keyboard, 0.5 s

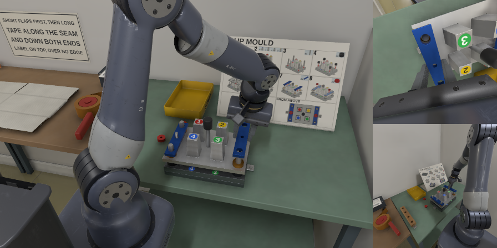R 134 550 660, -9 98 17, -96 -13 25, 31. Base. Camera 681, -3 61 80, 100 5 0

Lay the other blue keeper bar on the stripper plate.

> f12 x31
